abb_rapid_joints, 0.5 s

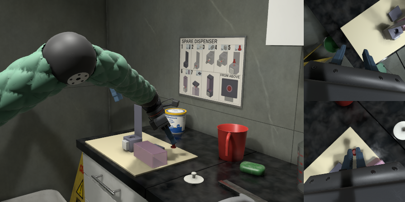R joints 124 17 -124 94 -90 61 -98, 888 15 80, 49 -7 -87, -13 -99 0, 11. L joints 138 65 -120 114 -75 76 22, 711 367 191, 32 -14 -94, -40 -92 0, 48. Torso joints 477. Base. Camera 570 -1074 465, 21 96 -20, 98 -21 0
T_ROB_R: MoveAbsJ [123.6,17.3,-123.5,94.3,-89.5,60.9,-97.7], vmax, fine, tool0;
T_ROB_R: g_MoveTo 10.6;
T_ROB_L: MoveAbsJ [137.8,64.8,-120.3,114.1,-75.3,75.9,22.2], vmax, fine, tool0;
T_ROB_L: g_MoveTo 48.0;
Set_torso [476.8];
Set_base [0.0,0.0,0.0];

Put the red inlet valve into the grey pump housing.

T_ROB_R: MoveAbsJ [128.2,21.9,-118.6,107.0,-87.0,58.5,-107.7], vmax, fine, tool0;
T_ROB_R: g_MoveTo 8.0;
T_ROB_L: MoveAbsJ [137.6,64.8,-120.4,114.0,-75.3,75.9,22.1], vmax, fine, tool0;
Set_base [0.0,0.1,0.0];
